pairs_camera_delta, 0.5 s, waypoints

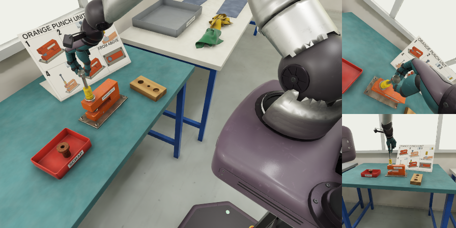R -305 -148 761, -3 71 71, -89 -34 30, 18, tips 15 29 124, 24 65 126, 6 59 124, -10 43 56, -22 42 51. Camera 683, 2 -69 -72

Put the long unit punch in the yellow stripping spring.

position x=+0 y=+10 z=+10 grip=-14 thumb thumb_x=+2 thumb_y=+17 thumb_z=-5 index index_x=-2 index_y=-13 index_z=-4 middle middle_x=+0 middle_y=-4 middle_z=-2 ring ring_x=+0 ring_y=-1 ring_z=+0 little little_x=+1 little_y=-1 little_z=+1
